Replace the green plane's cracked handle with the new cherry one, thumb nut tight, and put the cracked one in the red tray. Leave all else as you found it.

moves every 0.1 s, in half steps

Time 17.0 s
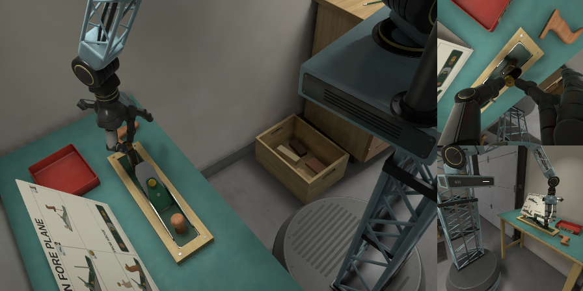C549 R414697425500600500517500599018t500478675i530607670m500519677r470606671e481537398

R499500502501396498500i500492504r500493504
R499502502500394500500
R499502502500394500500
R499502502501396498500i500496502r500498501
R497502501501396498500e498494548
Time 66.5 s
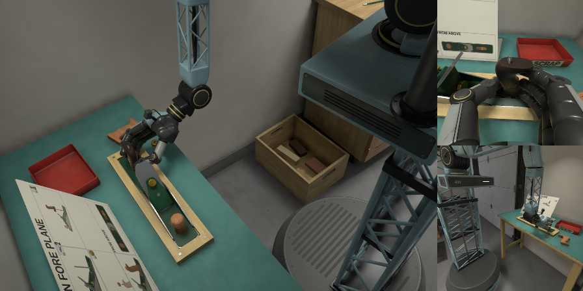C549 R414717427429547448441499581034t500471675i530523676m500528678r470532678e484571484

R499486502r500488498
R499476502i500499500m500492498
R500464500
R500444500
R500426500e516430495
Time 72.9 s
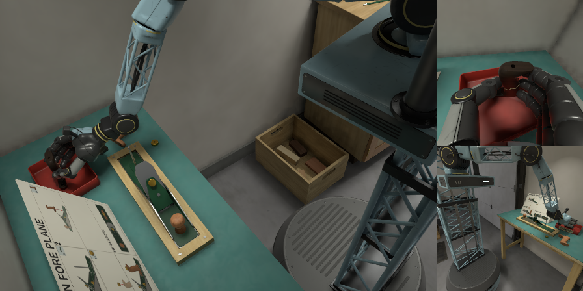C549 R352719424416547472467495594032t500473675i530521675m500528678r470526678e471588457

Ri500501500m500501500r500501500
hold
Rt500500499i500502500m500501500r500502500
Rt500499500i500502500m500501500r500502500
Rt500496500i500505500m500504500r500504500
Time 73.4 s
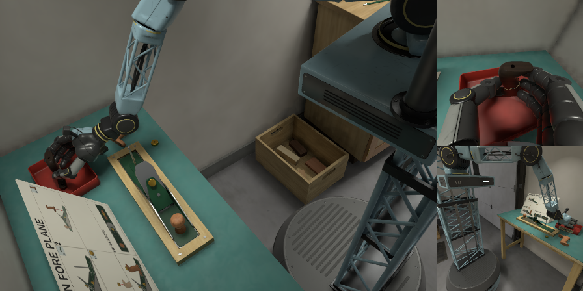C549 R352719424416547472467495594036t500470675i530523676m500530678r470527678e471588457

Rt500496500i500503500
Ri500503500r500503500
Ri500502501m500500499
Rt500499500i500504502m500499500r500501500
R502498501i500505502r500501500
R507496504t500499500
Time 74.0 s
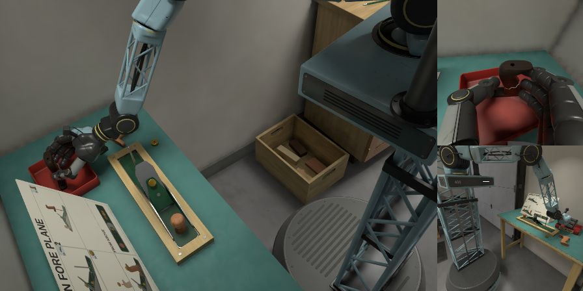C549 R352719424416547472467495594042t500467676i530529677m500532678r470531678e471588457

R515492506
R523486507t500496500i500505500m500503500r500504500
R530480511t500493500i500508500m500507500r500507500
R537478515504498500500t500490500i500511500m500510500r500510500
R543478517513496497500t500490500i500510500m500509500r500509500
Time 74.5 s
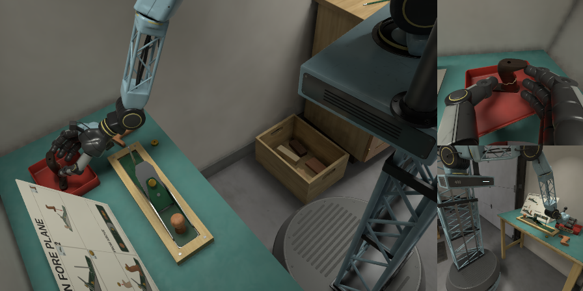C549 R359716426416547473466494594053t500461676i530537678m500538678r470537678e472582459

R542476519525490495500t500498500i500501500m500501500r500501500
R538480522542484492500t500498500i500501500m500501500r500502500e496426446
R532484525558476487500t500499500i500501500m500501500e492422415
R527486525573468481500r500502500e490424387
R523486530582460477500e495430378
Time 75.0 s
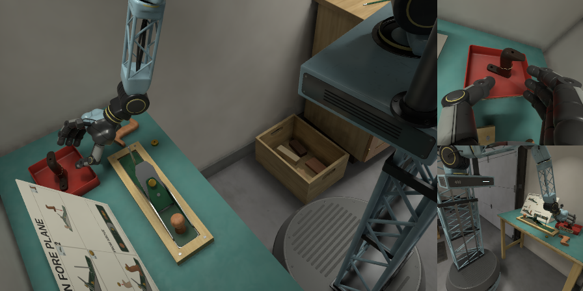C549 R368712432424562481450463578062t500456676i530542678m500542678r470542678e471564445

R521486533585454474500
R523488534585448470500
R523490534584444464500
R522490536576442461500
R520492535567444460500
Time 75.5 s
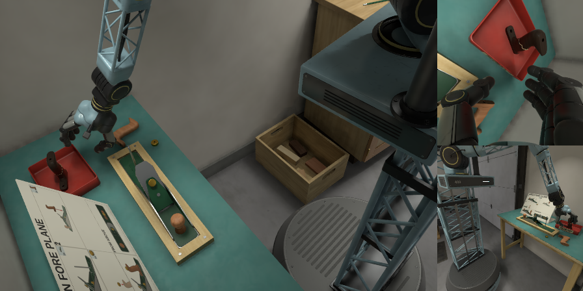C549 R375710441447585502415447509063t500456676i530543678m500542678r470542678e472553427

R518492536560446461500
R516490531550446463500
R514490530541446465500
R516492531533446467500
R517494529527444469500
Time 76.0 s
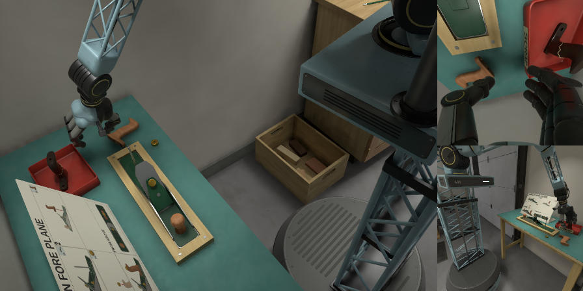C549 R380708450469593520415482450063t500456676i530543678m500542678r470542678e475554448

R519496528520444470500
R519496532515442472500e515522575
R520494535509438473500e518522579
R521494533506436476500e522520579
R520496531503436477500e524522575
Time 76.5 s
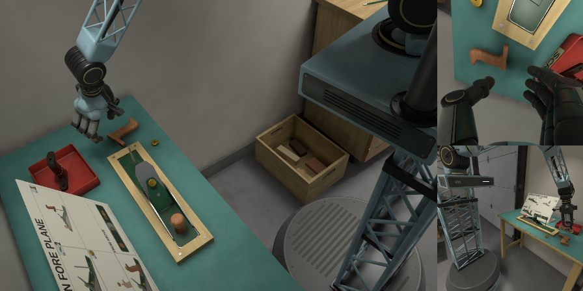C549 R385706457481597518452507412063t500456676i530543678m500542678r470542678e479558466

R519496532502436479500e525524574
R520496535499436479500e525526569
R521496533498436481500e527526566
R522496532498434481500e527528561
R519496532497434483500
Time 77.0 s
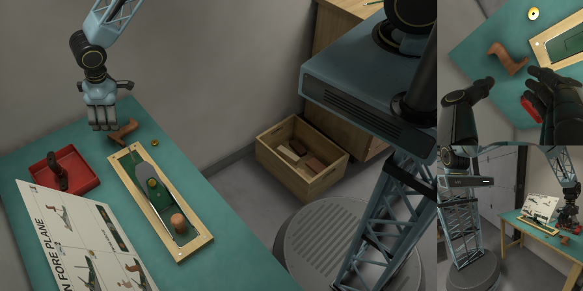C549 R390705465490599510510511401063t500456676i530543678m500542678r470542678e485564483

R521504533495432484500
R521510533494432486500
R519522528493442487500
R514532521494454490500
R509540514496472494500
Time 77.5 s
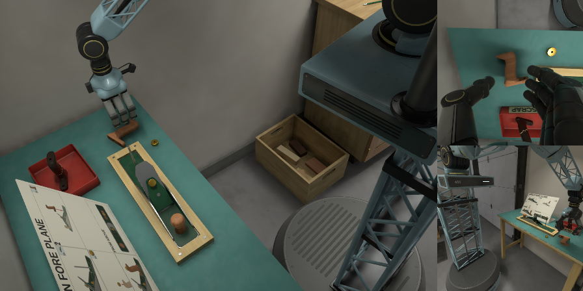C549 R395709472499600501560501420063t500456676i530543678m500542678r470542678e490575494

R505542507499486497500
R501534503500494500500e498532504
R502524501
R499512502
R500502500
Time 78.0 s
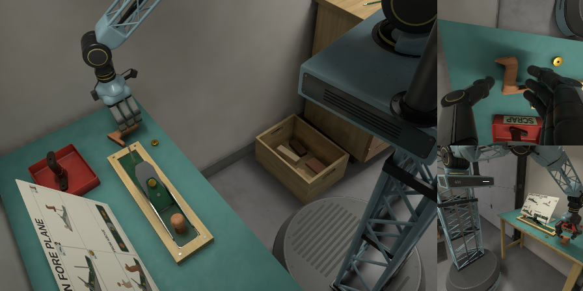C549 R396716473500600500565500424063t500456676i530543678m500542678r470542678e490582495

hold
hold
hold
R501510498
R501522498t500501500i500499500m500498500r500498500
R502538496i500500501m500499500r500500501
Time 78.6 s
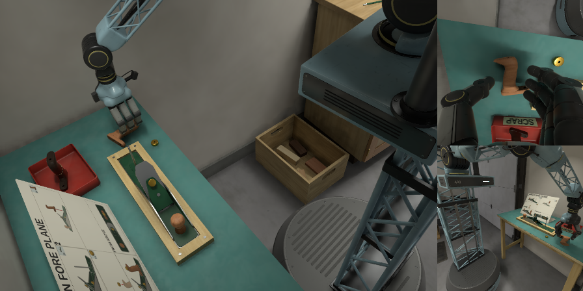C549 R396718473500600500565500424063t500456676i530543678m500542678r470542678e489583494

R499544497500498500500t500505500i500498500m500497500r500498500
R501546498t500501500i500499500m500499500
R500540500r500499500
R502528501t500507499i500496499m500496499r500495499
R500516500t500501500i500499500m500499500r500499500
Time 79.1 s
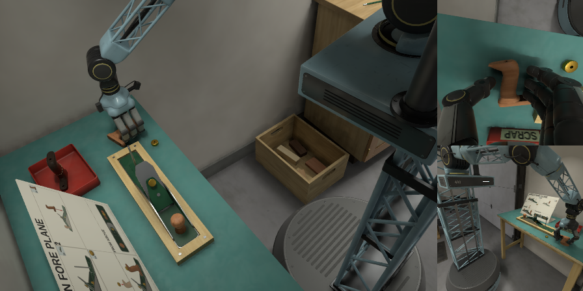C549 R396729472500600500566500425058t500458676i530541678m500540678r470540678e487590493

R500508500t500502500i500499500m500499500r500499500
Rt500498501i500499501m500500501
hold
Rt500501500m500499500r500499500
Rt500505500i500496500m500496500r500495500
Rt500509500i500492500m500492500r500492500
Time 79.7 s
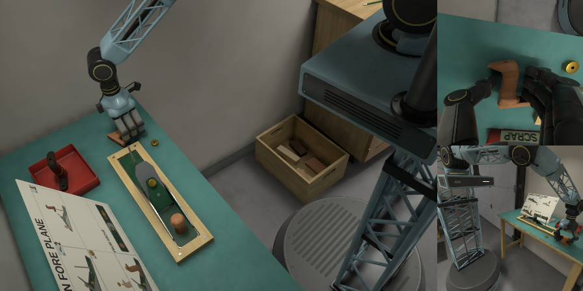C549 R396729472501600500566500425052t500461676i530539678m500537678r470537678e487591492

Rt500512500i500489500m500489500r500489500
Rt500512500i500488500m500488500r500489500
Rt500511500i500488500m500488500r500489500
Rt500505500i500489500m500495500r500496500
Rt500502499i500500499m500499500r500501500
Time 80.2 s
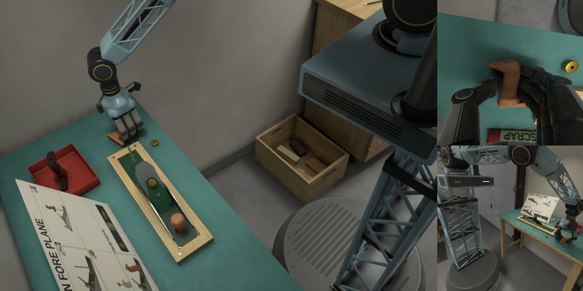C549 R396729472501600500566500425032t500471677i530527679m500527679r470526678e487591492

Rt500509497i500498499m500497499r500498499
Rt500516494i500495498m500494498r500493498
Rt500520492i500491497m500490497r500490497
Rt500518493
Rt500518494i500490497m500489497r500489497
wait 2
R499496502
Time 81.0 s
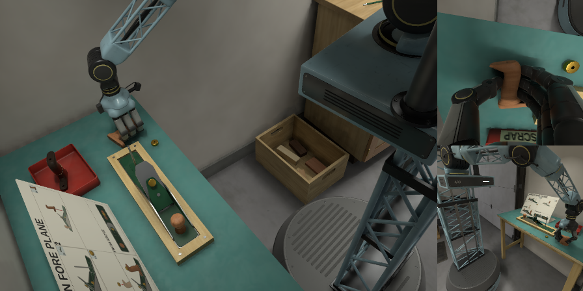C549 R396729472500600500566500425030t500473675i530528678m500527678r470527678e487591492

R499488502
R500474500
R503460499
R502454501
R499454502e510474512
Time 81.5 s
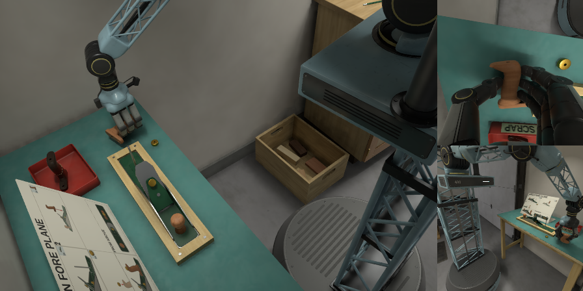C549 R396722472500600500566500425030t500473676i530528678m500527678r470527678e488585493

R500466500e511480510
R500476500
hold
hold
hold
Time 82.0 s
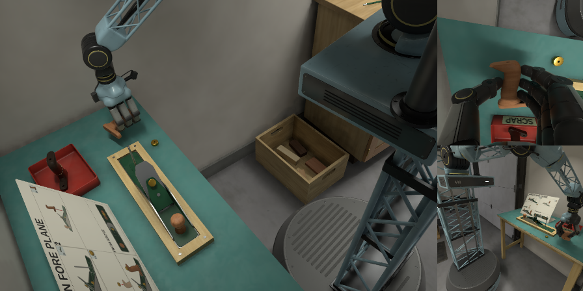C549 R396717472500600500566500425030t500473676i530528678m500527678r470527678e489582495

hold
R505494496499508502500
R506490492500518504500
R512482486500534509500
R515476479501548512500
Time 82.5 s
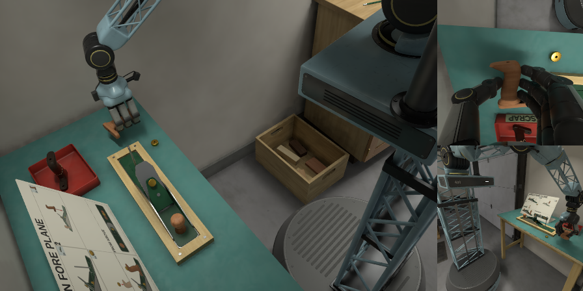C549 R397716471497600501556502417030t500473676i530528678m500527678r470527678e490578495

R518472473497558514500
R519470472496562516500
R522470471494564515500e490402445
R521466468492566516500e479388410
R519464467492568516500e476390389
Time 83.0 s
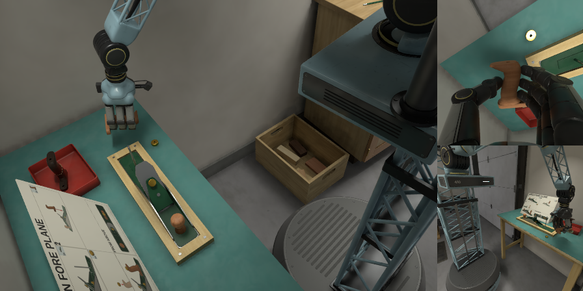C549 R401708464485599503504503400030t500473676i530528678m500527678r470527678e488555483

R520464470489570517500e483406392
R522464471486570518500
R523466469485570520500
R524464465480572521500
R524462463473574522500
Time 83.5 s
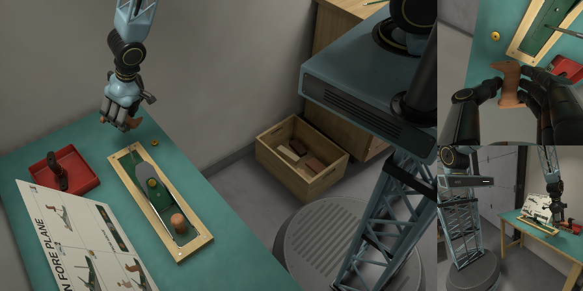C549 R406700456471595505445487418030t500473676i530528678m500527678r470527678e486533455

R525462468465572525500
R525466473458568526500
R524470474449560525500e527472532
R523472476440552525500e531484572
R523474476434544524500e532498595
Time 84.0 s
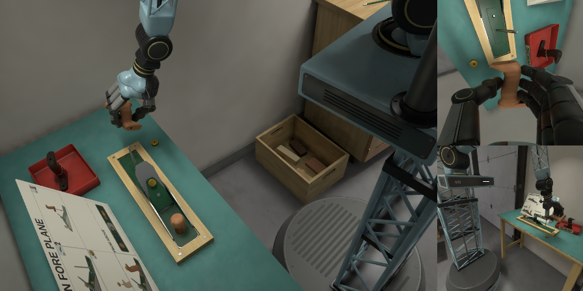C549 R412691449451586492417450473030t500473676i530528678m500527678r470526678e491524452

R521474477430540523500e527510592
R521476477429536520500e516518574
R522478475426534516500e513530576
R522480475426530514500e515542589
R520480479425526511500e523556608
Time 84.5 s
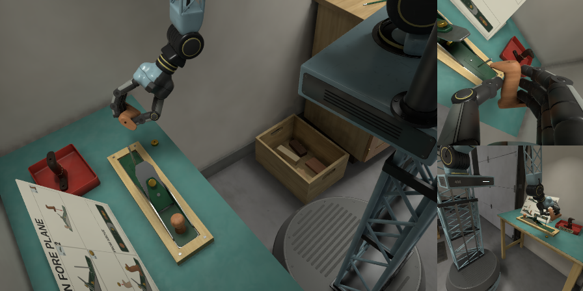C549 R416684442431564466428441537030t500473676i530528678m500527678r470526678e495528470

R520478479421522509500e531568624
R521478477419520508500
R521480477418516507500
R519480476417512505500
R513482475422506503500
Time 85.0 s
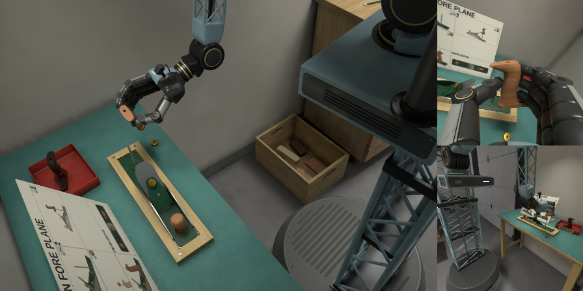C549 R421678436420530447441480578030t500473676i530528678m500527678r470526678e503547499

R507486474429502502500
R495494470443500502500
R484500469459498501500
R476506472474498502500
R476510477
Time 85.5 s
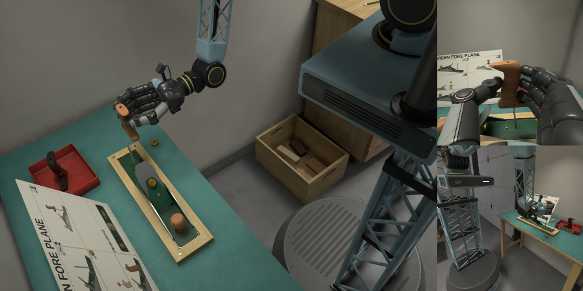C549 R419676429420505441442516580030t500473676i530528678m500527678r470526678e505567510

R480510483
R484506487
R492504494500500500500
hold
hold
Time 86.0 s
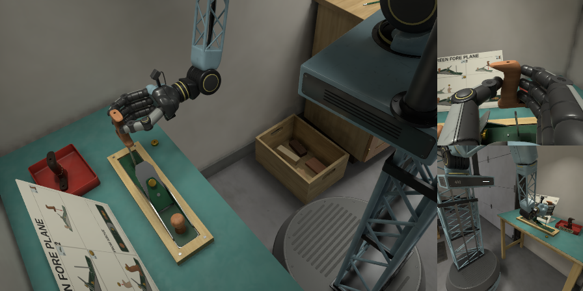C549 R415677426420504441442518580030t500473676i530528678m500527678r470526678e503570508

hold
hold
R500506500
R499512502
R501522503
R501526503
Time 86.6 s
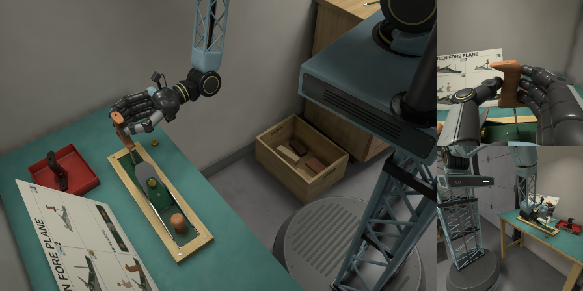C549 R415681427420504440442517579030t500473676i530528678m500527678r470526678e502572508

R501524503499502502500
R500516500
hold
hold
hold
R500500500
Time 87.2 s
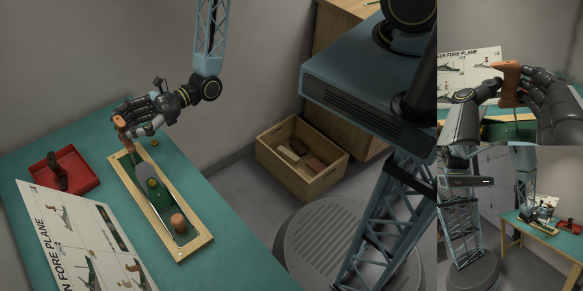C549 R415683427419503441442517580030t500473676i530528678m500527678r470526678e502577509

R500504500
R500506500e496500495
R498506499
R496504498
R497504496
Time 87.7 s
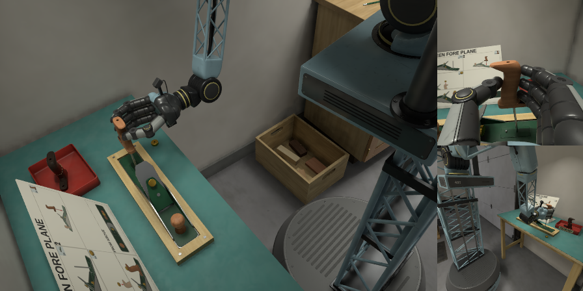C549 R415685427419503441442517580030t500473676i530528678m500527678r470526678e501577508

R498504499
R500506500
R500506500
R502506501
R502504501
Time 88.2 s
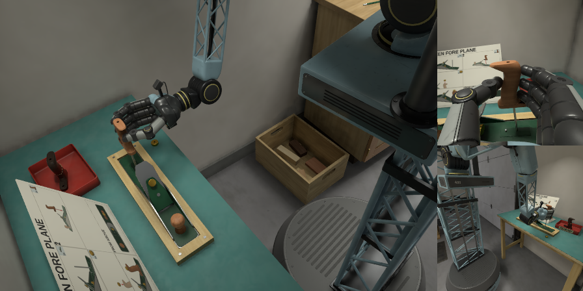C549 R415686426419503441442517580030t500473676i530528678m500527678r470526678e501579508

hold
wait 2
R500502500
R500506500
R500510500
R500512500
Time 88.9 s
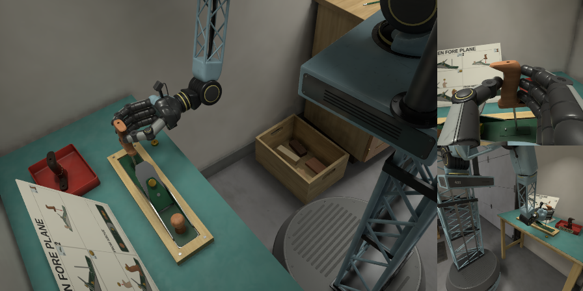C549 R415687427419503441442517580030t500473676i530528678m500527678r470526678e500580508

R500512500
R500500500
hold
hold
hold
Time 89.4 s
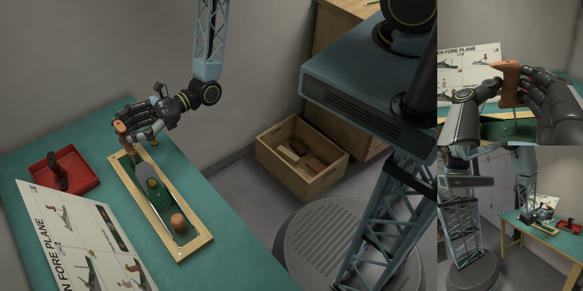C549 R415688426419503441442517580030t500473676i530528678m500527678r470526678e500580508

hold
R500500500
R500500500
R498500499
R501500498
R503502499
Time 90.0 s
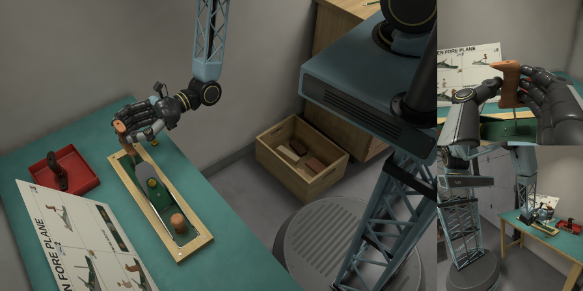C549 R415688426419503441442517580030t500473676i530528678m500527678r470526678e500580508

hold
R501502503
hold
R499502502
hold
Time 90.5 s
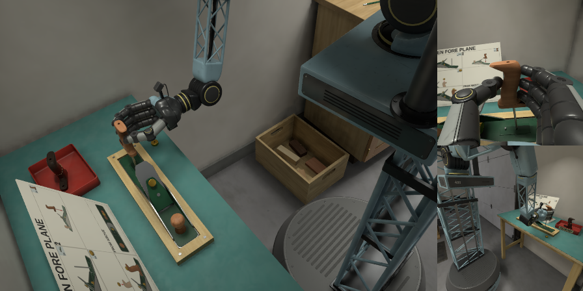C549 R415688427419503441442517580030t500473676i530528678m500527678r470526678e500581508

R498500499
R500504500
R500508500
R500508500
hold
hold
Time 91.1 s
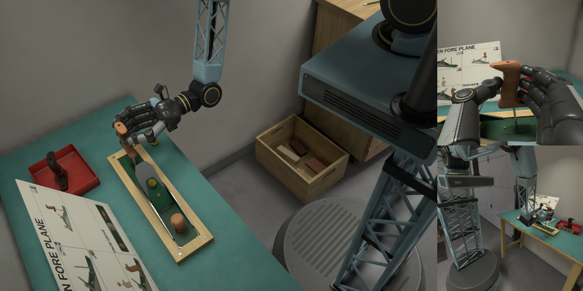C549 R415690427419503441442517580030t500473676i530528678m500527678r470526678e500582508

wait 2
R502502501
R502504501
R502508501
R500510500
R500512500
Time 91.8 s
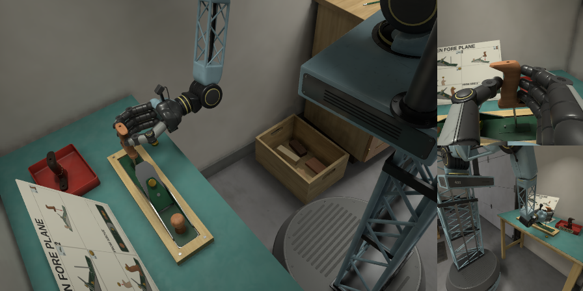C549 R415691427419503441442517580030t500473676i530528678m500527678r470526678e500583508

R500512500
R503512499
R503512499
R500512500
R500512500
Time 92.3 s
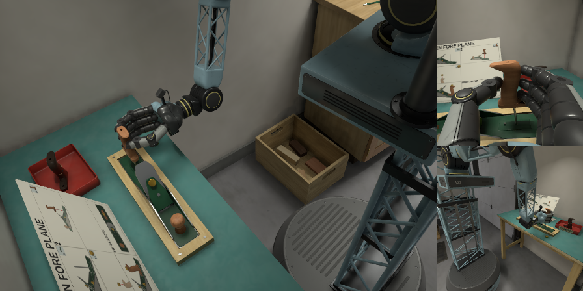C549 R415694427419503441442517580030t500473676i530528678m500527678r470526678e500587508

R500512500
R500512500
R500510500
R500512500
R500512500
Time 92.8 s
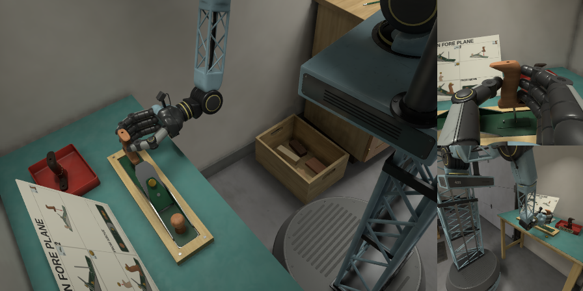C549 R415697427419503441442517580030t500473676i530528678m500527678r470526678e499589507

R500512500
R500510500
R500510500
R500512500
R500512500
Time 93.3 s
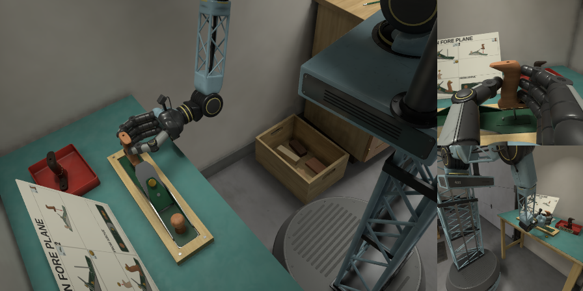C549 R415700427419503441442517580030t500473676i530528678m500527678r470526678e499592507

R502512501
R502512501
R500512500
R500512500
R500510500
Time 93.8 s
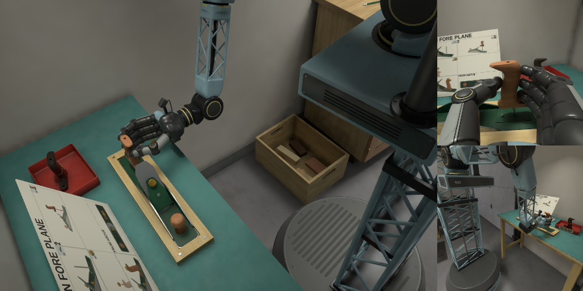C549 R415704427419503441442517580030t500473676i530528678m500527678r470526678e499595507

R500510500
R500512500
R500514500
R500512500
R500510500
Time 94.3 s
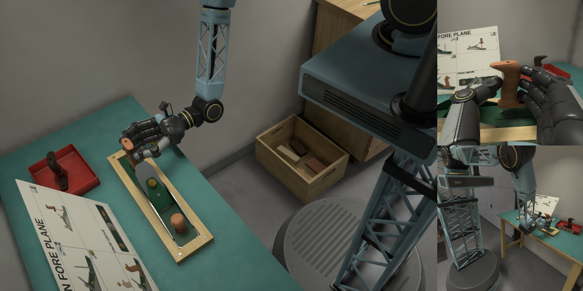C549 R415707427419503441442517580030t500473676i530528678m500527678r470526678e498598506

R500510500
R500512500
R500512500
R500512500
R500512500
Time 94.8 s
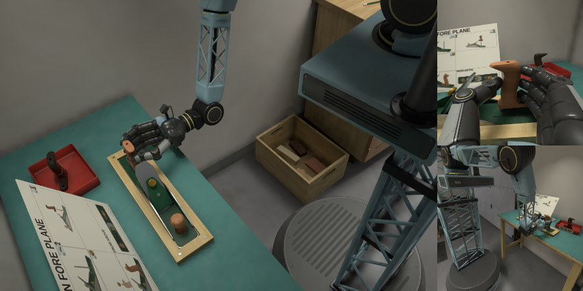C549 R415710427419503441442517580030t500473676i530528678m500527678r470526678e498601506

R500512500
R500512500
R500512500500498500500
R500512500
R500512500
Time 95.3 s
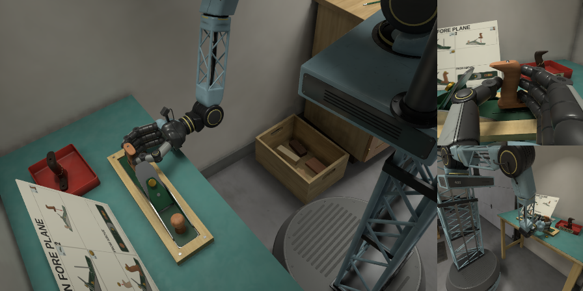C549 R415712427420502440442517579030t500473676i530528678m500527678r470526678e498604505

R500500500
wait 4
Rt500512496i500494498m500494498r500494498
Rt500503499i500499500m500498500r500499500
Rt500499500i500501500m500501500r500501500
R500500500
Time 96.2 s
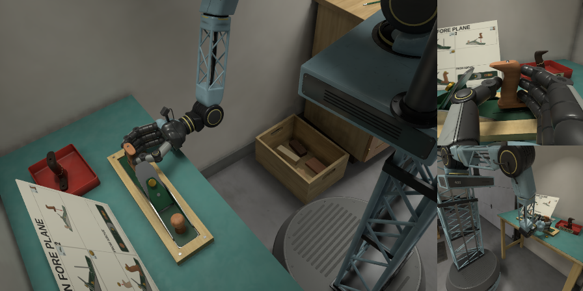C549 R415712427420503441442517579033t500471676i530529678m500528678r470527678e498603505

Rt500499500i500501500m500501500r500501500
Ri500501500m500501500r500501500
Rt500497500i500504500m500504500r500504500
Rt500494500i500505500m500505500r500505500
Rt500493500i500504500m500504500r500504500
Rt500496500i500501500m500501500r500502500
Rt500499500i500499500
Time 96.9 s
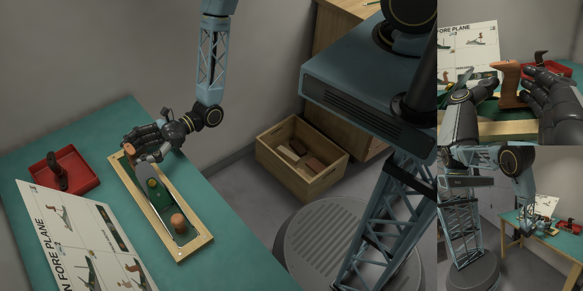C549 R415712427420503440442517579045t500465676i530534678m500533678r470533678e498603505

R504500502
R506500505t500498500i500502500m500503500r500503500
R515498510t500494500i500505500m500506500r500506500
R525494517
R535488524i500504500
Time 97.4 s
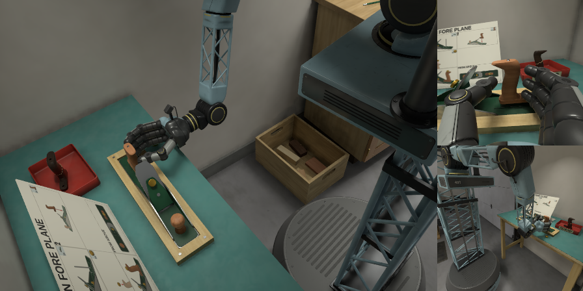C549 R418712429420503441442517580054t500461676i530537678m500537678r470538678e499602507

R539478529t500498500
R541466530
R538460526
R528464521
R517476511
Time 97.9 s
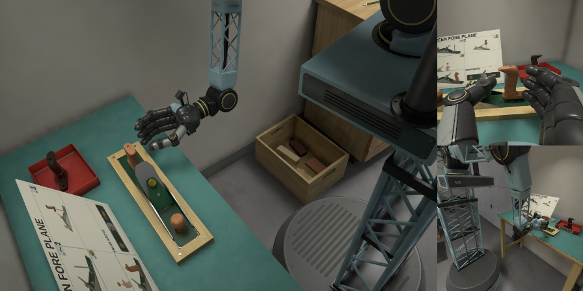C549 R427704436419503441442517580055t500460676i530538678m500538678r470538678e505594513

R506490505
R502498501
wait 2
Rt500499500i500502501m500501500r500502500
Rt500489503i500514502m500510502r500514502
Rt500471505i500545501m500528504r500544501
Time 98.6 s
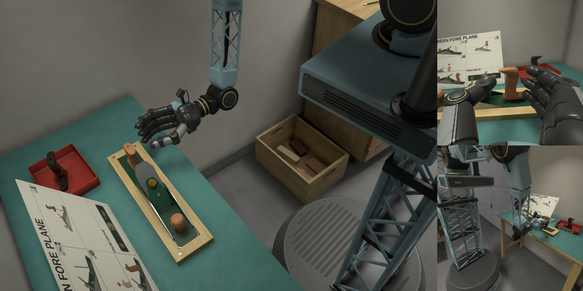C549 R428703436420503440442517579056t500459676i530539678m500539678r470539678e505592514

Rt500460503i500565491m500543501r500566491
Rt500457498i500562484m500542498r500563484
Ri500546478m500528496r500546478
Rt500482495i500522486
Ri500514489r500512490
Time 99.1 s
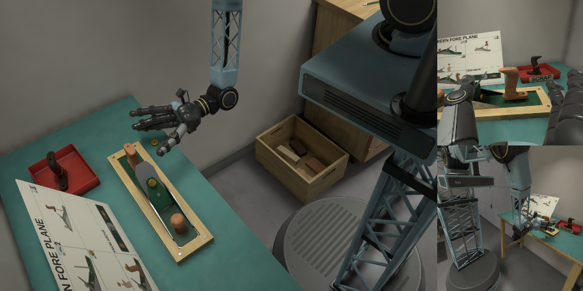C549 R428703436420503441442517579152t500411678i530618662m500589679r470617663e505592514

Rr500509492
Rt500501499m500498499r500507494
R500498500500500496500t500505500m500494500
R498496499501500489500t500508500m500491500
R496492498502502483500t500510500m500490500
